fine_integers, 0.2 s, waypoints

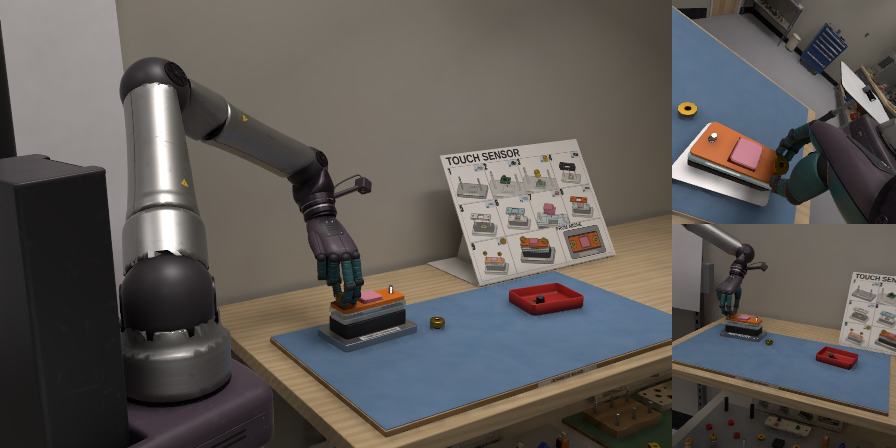R 499 108 99, 0 0 -100, -39 -92 0, 28, tips 15 25 124, 24 68 126, 6 68 125, -10 43 56, -22 42 51. Base. Camera -451 -729 571, 72 64 -26, 66 -75 -1
49946,10772,9904,-30771,6316,-19,2840,1542,2458,12427,2406,6835,12587,560,6761,12548,-1035,4289,5629,-2187,4175,5129,0,0,0

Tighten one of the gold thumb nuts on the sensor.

49946,10772,10104,-31348,-2137,-2,3207,1549,2371,12423,2415,7070,12607,558,6958,12561,-1035,4089,5829,-2114,4102,5201,16,39,0
